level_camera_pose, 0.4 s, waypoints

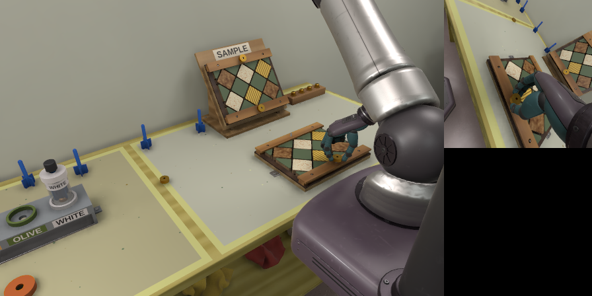R 316 556 811, 0 100 0, -95 0 31, 20, tips 15 28 124, 24 64 125, 7 64 126, -10 43 56, -22 42 51. Base. Camera 610, -2 53 84, 100 4 0
R579639453500600500405500531020t500500500i500500500m500500500r500500500l500500500 B500500500

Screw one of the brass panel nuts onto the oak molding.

R579639453500600500456500590005t502513496i499496499m499492497r499500500
